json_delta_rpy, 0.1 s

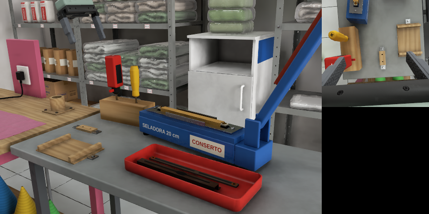R 606 -64 1096, -9 -38 -92, -97 24 0, 110. Base. Camera -240 -616 1169, 89 34 -29, 35 -94 -3

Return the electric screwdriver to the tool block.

{"arm": {"position": {"x": -2.3, "y": 0.3, "z": 1.1}, "rotation": {"roll": -0.3, "pitch": 0.1, "yaw": 0.1}}}
